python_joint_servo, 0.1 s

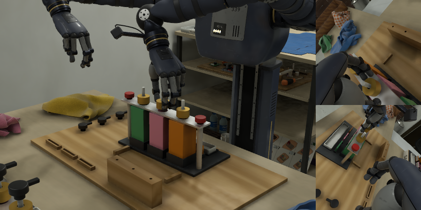R joints 98 51 -89 82 122 -74 -52, 567 -226 1028, 0 0 -100, 17 99 0, 50, tips 15 14 124, 23 79 126, 6 79 125, -10 41 66, -21 39 59. L joints 111 7 -115 87 88 -97 138, 552 60 964, 0 0 -100, -45 -89 0, 43, tips 15 -18 124, 24 -75 126, 7 -75 125, -10 -40 66, -22 -39 59. Torso joints 647. Base. Camera 1445 732 1371, -74 -57 -35, -61 79 0
right.servo_j([1.716, 0.896, -1.556, 1.426, 2.134, -1.290, -0.901])
right.gripper.move(0.050)
right.move_thumb(0.015, 0.014, 0.124)
right.move_index(0.023, 0.079, 0.126)
right.move_middle(0.006, 0.079, 0.125)
right.move_ring(-0.010, 0.041, 0.066)
right.move_little(-0.021, 0.039, 0.059)
left.servo_j([1.939, 0.118, -2.013, 1.524, 1.535, -1.695, 2.402])
left.gripper.move(0.043)
left.move_thumb(0.015, -0.018, 0.124)
left.move_index(0.024, -0.075, 0.126)
left.move_middle(0.007, -0.075, 0.125)
left.move_ring(-0.010, -0.040, 0.066)
left.move_little(-0.022, -0.039, 0.059)
torso.move(0.647)
base.move(0.000, 0.000, 0.000)

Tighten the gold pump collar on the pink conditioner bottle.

left.servo_j([1.940, 0.121, -2.014, 1.528, 1.531, -1.690, 2.394])
left.gripper.move(0.033)
left.move_thumb(0.015, -0.023, 0.124)
left.move_index(0.024, -0.069, 0.126)
left.move_middle(0.007, -0.070, 0.125)
left.move_ring(-0.010, -0.040, 0.065)
left.move_little(-0.021, -0.039, 0.059)
